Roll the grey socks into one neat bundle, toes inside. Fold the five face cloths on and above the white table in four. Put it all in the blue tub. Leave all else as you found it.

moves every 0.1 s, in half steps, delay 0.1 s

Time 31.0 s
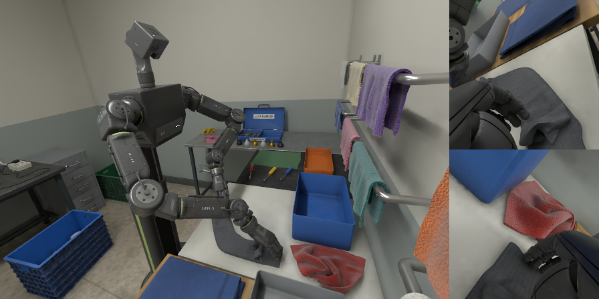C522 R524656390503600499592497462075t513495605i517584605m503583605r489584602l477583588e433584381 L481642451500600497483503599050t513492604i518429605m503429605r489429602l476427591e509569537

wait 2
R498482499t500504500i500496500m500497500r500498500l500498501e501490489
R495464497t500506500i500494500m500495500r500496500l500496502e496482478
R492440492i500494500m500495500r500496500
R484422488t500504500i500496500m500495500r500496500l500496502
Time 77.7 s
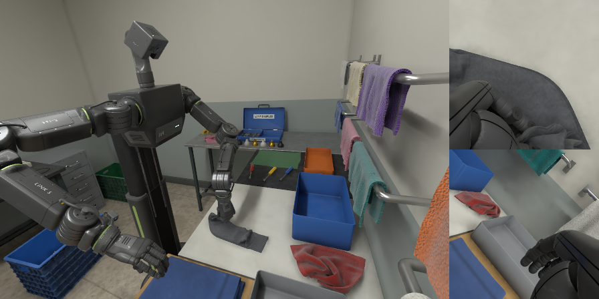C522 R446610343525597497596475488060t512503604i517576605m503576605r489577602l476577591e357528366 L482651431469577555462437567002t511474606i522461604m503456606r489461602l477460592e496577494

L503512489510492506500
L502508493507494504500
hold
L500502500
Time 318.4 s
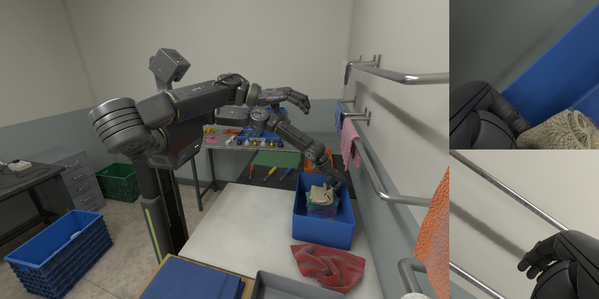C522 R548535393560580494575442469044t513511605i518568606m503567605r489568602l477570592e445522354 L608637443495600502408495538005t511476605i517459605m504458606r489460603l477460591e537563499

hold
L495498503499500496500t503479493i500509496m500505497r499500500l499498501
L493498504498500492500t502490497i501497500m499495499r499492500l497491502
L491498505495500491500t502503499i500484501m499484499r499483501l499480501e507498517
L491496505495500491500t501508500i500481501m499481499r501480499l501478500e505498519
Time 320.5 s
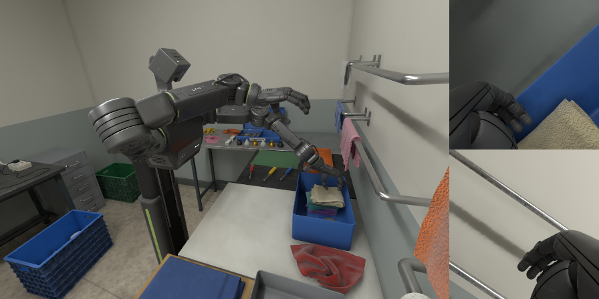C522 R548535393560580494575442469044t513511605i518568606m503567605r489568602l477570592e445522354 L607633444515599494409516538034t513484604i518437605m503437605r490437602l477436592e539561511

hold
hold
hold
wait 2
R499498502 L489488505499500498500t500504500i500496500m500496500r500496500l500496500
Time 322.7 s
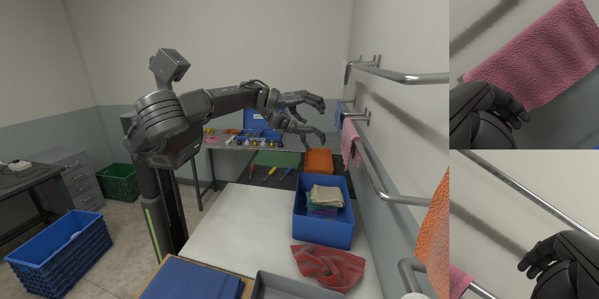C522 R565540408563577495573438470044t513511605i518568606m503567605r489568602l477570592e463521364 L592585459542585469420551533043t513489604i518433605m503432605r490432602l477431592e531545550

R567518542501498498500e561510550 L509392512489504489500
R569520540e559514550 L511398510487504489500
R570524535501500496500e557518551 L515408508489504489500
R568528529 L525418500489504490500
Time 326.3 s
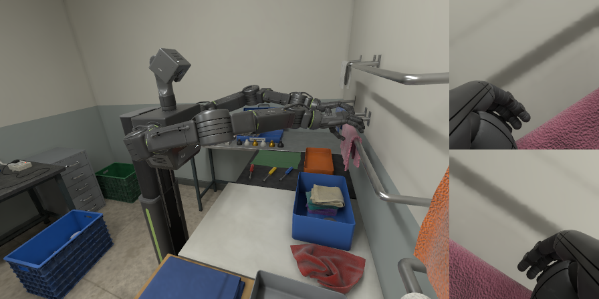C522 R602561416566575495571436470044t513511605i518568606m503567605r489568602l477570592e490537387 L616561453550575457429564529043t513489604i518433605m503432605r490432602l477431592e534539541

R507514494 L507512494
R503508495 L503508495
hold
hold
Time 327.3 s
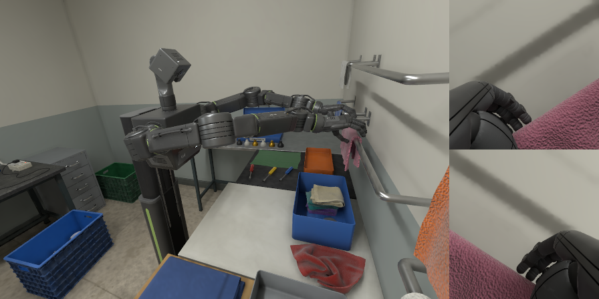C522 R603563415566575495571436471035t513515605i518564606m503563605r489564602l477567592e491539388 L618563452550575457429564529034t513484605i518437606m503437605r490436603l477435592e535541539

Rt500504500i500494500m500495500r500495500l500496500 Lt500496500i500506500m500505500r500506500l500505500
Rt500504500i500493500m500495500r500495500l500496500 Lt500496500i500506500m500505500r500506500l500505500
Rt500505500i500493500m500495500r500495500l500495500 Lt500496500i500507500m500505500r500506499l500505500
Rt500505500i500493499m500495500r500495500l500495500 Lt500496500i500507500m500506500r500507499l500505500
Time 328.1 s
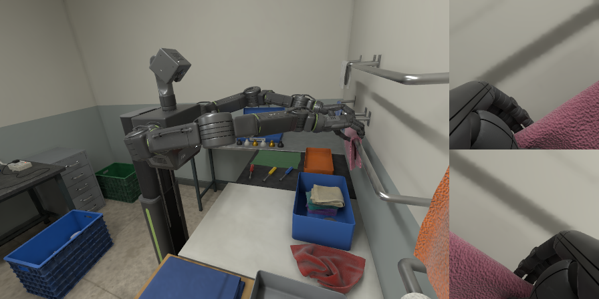C522 R604563415566575495571436471019t513523605i518555607m503555606r489555603l477556592e491539388 L619563452550575457429565529020t513477605i518444607m503444607r490444603l477446592e535541539

Rt500506498i499494498m500497498r501496498l500493500 Lt500495499i500506499m500504499r500502499
Rt500511497i499491498m501496498r501495498 Lt501489497i500510498m501506498r500502499l501503499
Rt501515495i499489497m501494497r501494498l501497499 Lt501485495i499513497m501508497l501504499
Rt501516495r501495498l501496499 Lt501483495m501509497
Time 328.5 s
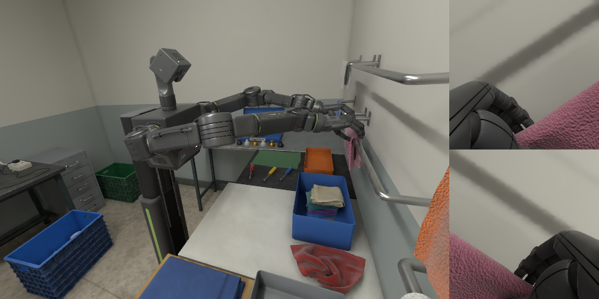C522 R604563415566575495571436471018t513523605i518554606m503554606r489554603l476552593e491539388 L619563452550575457430565529019t513476606i518444607m503444607r489444602l476447593e535541539

Li499513496l500503499
Rl500497499 Lm500508497
Rr500496498
hold
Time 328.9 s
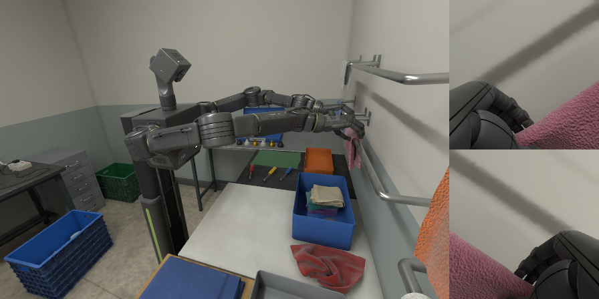C522 R604563415566575495571436471018t513523605i518554606m504554606r490554603l477552592e491539388 L619563452550575457430565529018t512475605i518445607m503445607r489444602l476447592e535541539

Ll501502500
Rr500497499
hold
hold
hold
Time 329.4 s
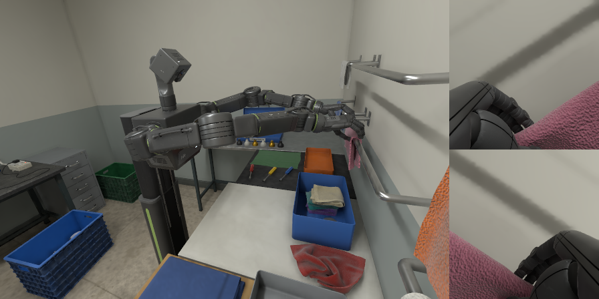C522 R604563415566575495571436471017t513524605i517554606m503554606r490555603l476552592e491539388 L619563452550575457430565529018t512475605i517445607m503445607r489444602l476446592e535541539

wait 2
Rt501520494i499487496m500493497r501496499 Lt502479493i499515496m500509497l500503499
Rt501521493i499486496 L494500502t502478492i499516495
Rm500492497 L492500502m501510496
R492498502 Li500516495
Ll501502500
L492498502
R490496503 L490498503
hold
L490496503
R488494503t502522493 L488494503
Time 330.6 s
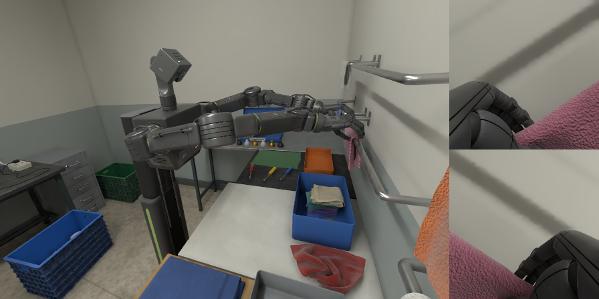C522 R604563415566575495571436471017t513524605i517553606m503554606r490554603l476552592e490539388 L619563452550575457429564529017t513475605i518445607m504445607r489444602l477446592e535541539

hold
R486492504 L488494503
L486494504
R486490504 L488494503
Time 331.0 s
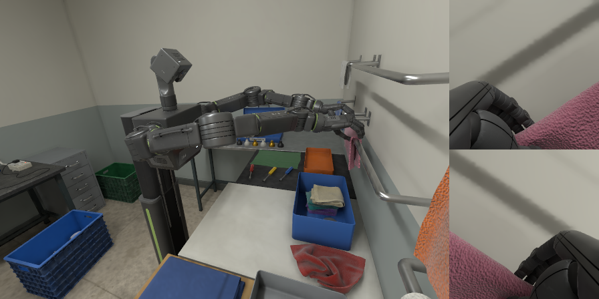C522 R604563415566575495571436471017t513524605i517554606m503554606r490555603l477552592e490538387 L618562452550575457429564529017t512475605i518445607m504445607r489444602l477446592e535540540

R488494503 L490496503l500502499
R496502499 Lt501488495
R503506497r500498499 L503506497m500506498r500501500
R501504498
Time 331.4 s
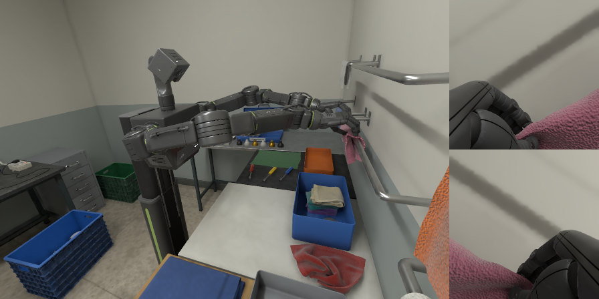C522 R601561416566575495571435471002t514534603i517548605m503550604r490551602l477549591e490538387 L616560453551574457430565529003t513465602i518450605m504449605r490445602l477449591e534540540

R499504498 L498504499
R498502499i500491496 L496502499r500501500
Rm500496499
R496500499 L496500499
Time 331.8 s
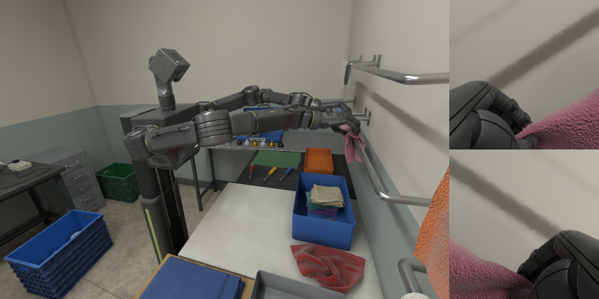C522 R601560416566575495571436471002t514534603i517548605m503549604r490550601l477549591e490538387 L616560453551575457429565529003t514465602i518450606m504449605r490446602l477449591e534540540

R494498500 L494498502r500501500
R494498500i499490497
R492496500 L494496502r500501500
L492496502r500501500
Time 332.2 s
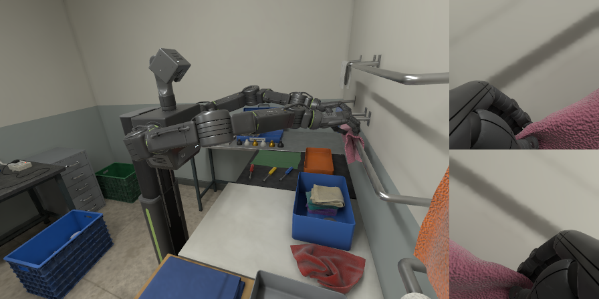C522 R601560416566575495571436471002t514534603i518549605m503549604r490550601l477549591e490537387 L616560453550575457429565529003t514465602i518450606m504449605r490447602l477449591e534539541

R492494502 L492494502r500501500
R492494502t501512495e499492502 L492494500r500501500
R492492500i500490496 L492492500r500501500
R492492500m501496499 L492492500r500501500
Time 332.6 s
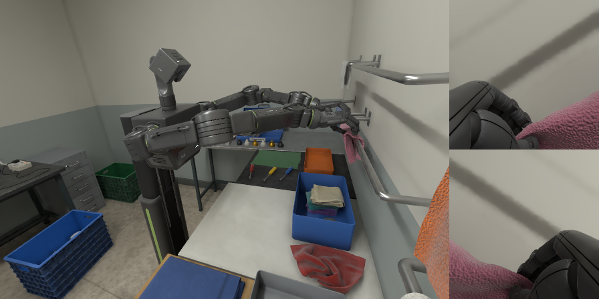C522 R601560417566575495571436471001t514534603i517548605m503548604r490550601l477549591e489537386 L616560453550575457429564529002t513465602i518450605m504450605r490448602l477449591e534539541

Lr500501500
R494496500 Lr500501500
Rt500513495 Lr500501500
Lr500501500
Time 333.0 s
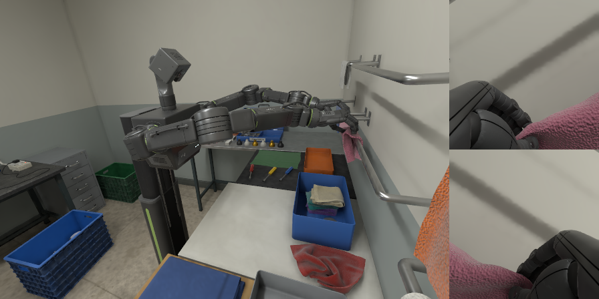C522 R600559417566575495571436471001t514534603i518548605m504548604r490550601l477549591e489535386 L615559453550575457429564529002t513465602i518450605m504450605r490449602l477449591e533539542

Lr500501500
hold
Lr500501500
R496496499 L494496500
R492490500 L492490502r500501500
R488480501 L488480503r500501500
R480468503 L483468507e491474505
R475460507 L475458509501500502500r500501500e488466508
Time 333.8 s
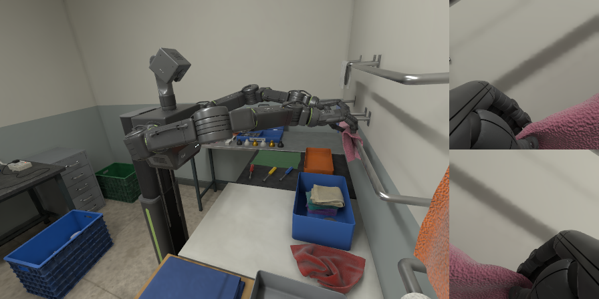C522 R600558417566575495571436471001t514534603i518548605m504548604r490550601l477549591e489535386 L614558454550575457429564529002t513465602i518450605m504450605r490451602l477449591e533538542

R467454509501500502500 L468454513
R461454510 L462454514r500501500
R458458511501500504500 L459458515502500501500
R452464513e480468487 L455462516503500503500r500501500
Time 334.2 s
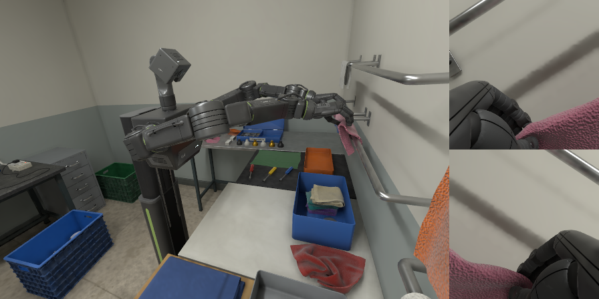C522 R595551418565575495571436470001t514534603i518548605m504548604r490550601l477549591e486530384 L611551456550575457429564529002t513465602i518450605m504450605r490452602l477449591e531533545

R446468515503500503500e477468485 L449468518
R441472518 L441472518501500504500r500501500
R436474517501500504500 L434476518501500504500
R434482518502498506500 L432480516502500506500r500501500
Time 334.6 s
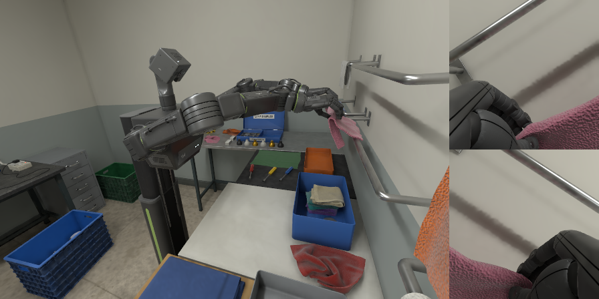C522 R588546421564576496572438470001t514534603i518548605m504548604r490550601l477549591e483525382 L603546459549577458428562530002t513465602i518451605m504450605r490453602l477449591e527530550

R433490514502500508500 L431490514504500507500
R432500510504500507500e473484478 L432500510504502507500r500501500e482492526
R431512504504500507500e472488472 L430512502504502507500e485494521
R427524497505500509500e471494469 L429524496505500509500r500501500
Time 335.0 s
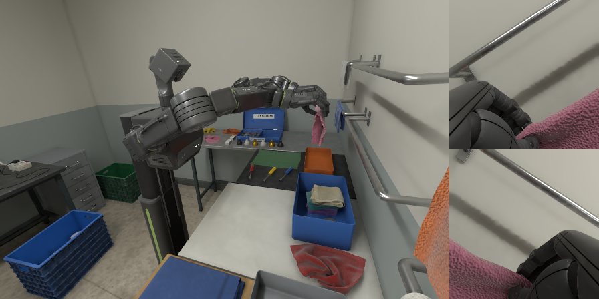C522 R577544424562579497574440469001t514534603i518548605m504548604r490550601l477549591e478522378 L593544461546579459426560530002t513465602i518451605m504450605r490454602l477449591e524529556

R425536489503500510500e469502463 L427536489505500509500
R425544485503500512500e468508459 L425544485505500509500r500501500
R427550482503500512500e468512459 L427548482505500509500
R429554482505500511500e468514459 L428552480503500512500r500501499
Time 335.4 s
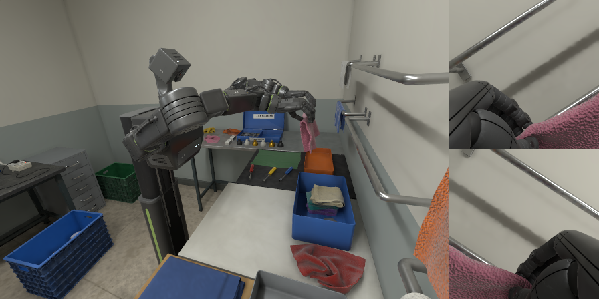C522 R566549423558581499577444468001t514534603i518548605m504548604r490550601l477549591e473521372 L581549460543581460423556532002t513465603i518451605m504450605r490455602l477449591e522529558

R433556481505500511500 L433556481505500511500r500501499
R434560478506500513500 L435560480506500513500t501488495
R436566478506500513500 L436566478506500513500
R438572477506500515500 L436572478506502515500
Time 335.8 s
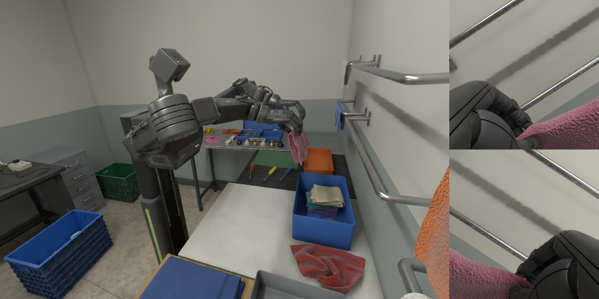C522 R555558420553585501580450467001t514534603i518548605m504548604r490550601l477549591e468524366 L570558458538585462420550533002t513466603i518451605m504450605r490456601l477449591e523530557

R440578477506500515500e474530466 L437576475506502515500e521506470
R442582476506500515500e475532467 L439580475506500515500e524508465
R444582476506500515500e475534469 L444580476506500513500e525510460
R446580477504500515500e476536471 L447580479506500515500e525516460
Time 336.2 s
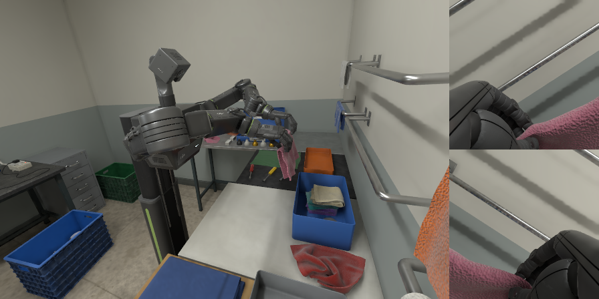C522 R545571416547588504583457465001t514534603i518548605m504547604r490550601l477549591e464529360 L561571454531588465416543534002t513466603i518451605m504450605r490456601l477449591e526531553

R449578481504500514500e479536475 L452576482506500513500e525518462
R455574485504500514500e482534478 L455572485506500513500e523520463
R457570487505500511500e485534481 L457570487505500511500e523522461
R460566488505500511500 L459568486505502511500e522524465
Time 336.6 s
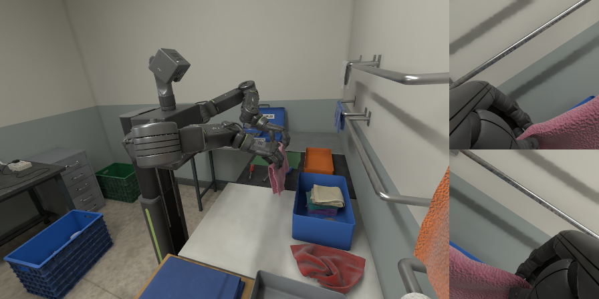C522 R537584413540591506586465464001t514534603i518548605m504547604r490550601l477549591e460535356 L553583451524592468413535535002t513466603i518451605m504451605r490456601l477449591e530534547

R460564490505500509500 L461564488503500510500e520526466
R462564490503500510500 L462564490503500510500e518526468
R464564491503500510500 L464562491502500508500
R466560490503500510500 L464560491504500507500
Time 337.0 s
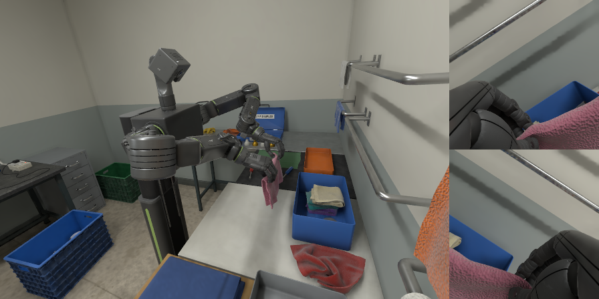C522 R531594411535593508588470463001t514533603i518548605m504547604r490550601l477549591e458540353 L546594449519593470412530536002t513466603i518451605m504451605r490456601l477449591e533538541

R469560492505500509500 L467560492504500507500
R471556493504500507500 L471556493504500507500
R476552494502500508500 L476552494502500508500
R478546496502500508500e497520497 L480546495502500508500e509522479
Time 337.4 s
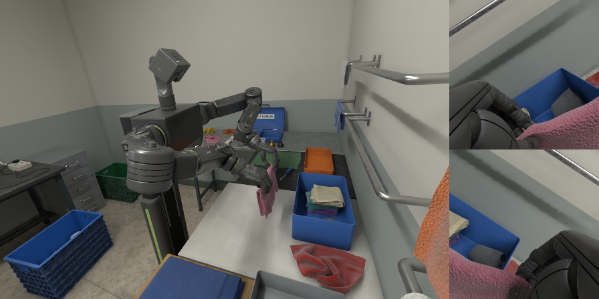C522 R526604410530595510589475463001t514533603i518548605m504547604r490550601l477549591e456546351 L541604447515595472410525537002t513466603i518451605m504451605r490456601l477449591e536543536

R483536498e499514498 L483536498
R487526499501500504500e499510498 L487526499501502504500
R492514500e499504498
R496506501 L494506502501500502500
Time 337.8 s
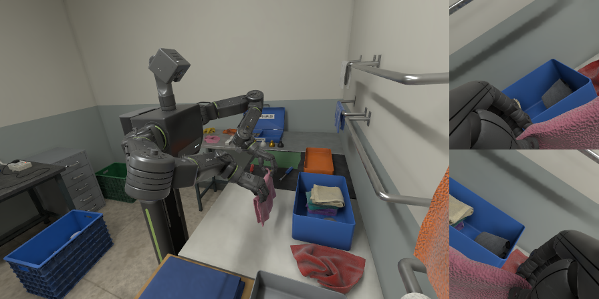C522 R523611409527596511590479462001t514533603i518548605m504547604r490550601l477549591e455549350 L539611446512595472410522537002t513466603i518451605m504451605r490456601l477449591e537547533

hold
hold
hold
hold
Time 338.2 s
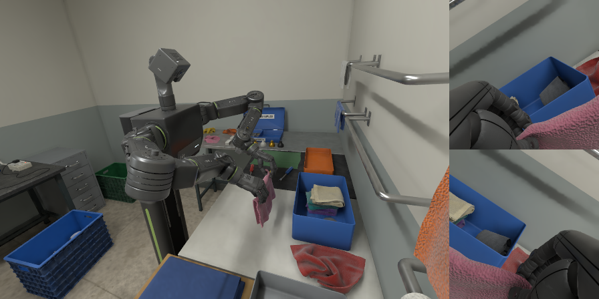C522 R523612409527596511590479462001t514533603i518548605m504547604r490550601l477549591e455549350 L538612447511596473410521537002t513466603i518451605m504451605r490456601l477449591e537547533

hold
R499500502 L501500502
hold
R501500502
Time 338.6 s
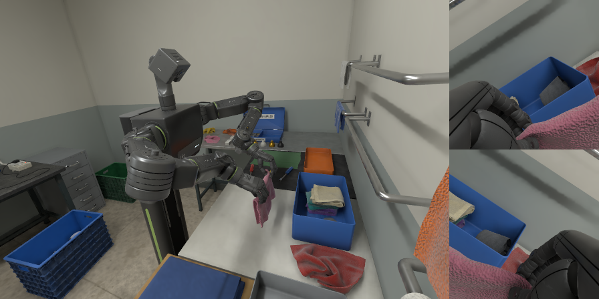C522 R523612409527596511590479462001t514533603i518548605m504547604r490550601l477549591e455549350 L538612447511596473410521537002t513466603i518451605m504451605r490456601l477449591e537547533

hold
hold
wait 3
R497500503 L499500502
R493502504503500503500 L495502503503500503500
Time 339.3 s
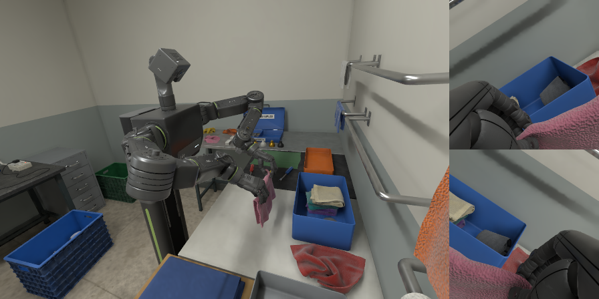C522 R523612409527596511590479462001t514533603i518548605m504547604r490550601l477549591e456549350 L538612447511596473410521537002t513466603i518451605m504451605r490456601l477449591e537547533

R486506504504500507500 L489506505504500507500
R481512505505500511500 L481512507505500511500
R475518507506500515500 L476518511506500515500
R471526508508500521500 L470526512508500521500
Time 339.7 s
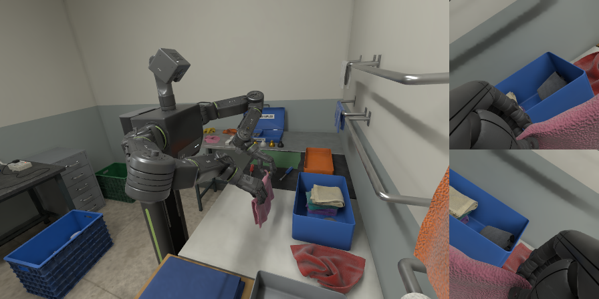C522 R521614410523596513591484462001t514533603i518548605m504547604r490550601l477549591e455549350 L537613447507597475409516537002t513466603i518451605m504451605r490456601l477449591e537547533

R469530508508500523500 L468530513508500523500
R467534509511500524500 L468534513511500524500
R467534509511500524500 L470536512511500524500
R469536506511500524500 L470538512511500524500e502506493
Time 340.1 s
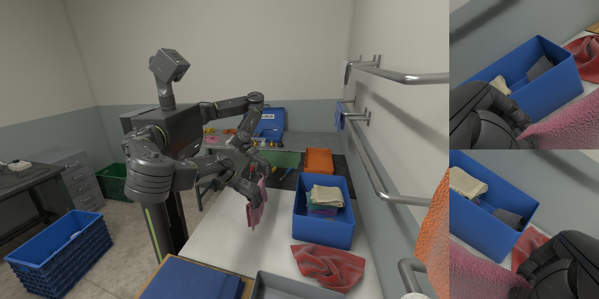C522 R516619411511598518592497462001t514533603i518547605m504547604r490550601l477549591e455550350 L532619450495598480407503538002t513466603i518451605m504451605r490456601l477449591e537548533

R471538508510500522500i499490497 L472538512510500522500e502510493
R471542508508500521500 L472540512508500521500e502512491
R473544507507500519500t501514494 L473542509507500519500
R481542505506500515500t501515494m500497499 L481542505506500515500
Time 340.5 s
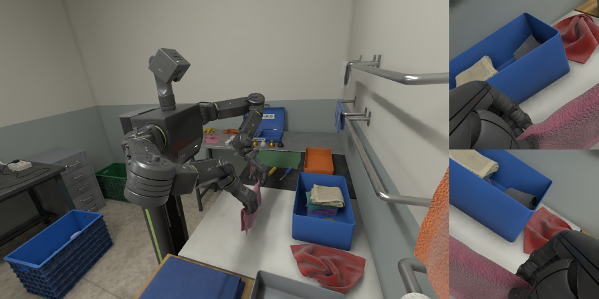C522 R511625412499597523592510462001t513533604i517547605m504547604r490550601l477549591e455552350 L527625451483597484408490538002t513466603i518452605m504451605r490456601l477449591e538550532

R490538503505500511500i500490496e512510507 L490538503505500511500m500504499
R509530495 L509532495504500507500
R526524489501500504500m500497499 L526526489
R539522483 L540522485i499510497
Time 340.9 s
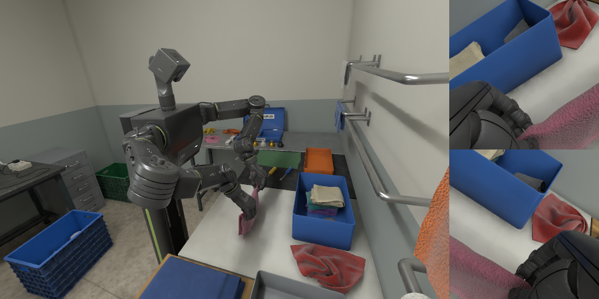C522 R511631412493596526591517462001t514533604i518546605m504547604r490550601l477549591e456554350 L526631451477596487409483537002t513467603i518452605m504451605r490456601l477449591e538553531

R543522482 L543520482e503504489
R543522482 L543522482t501486495e504506484
R541522483499500498500 L541522483498500499500m500504498e504506484
R539524483499500496500 L540524485497500497500t502485494
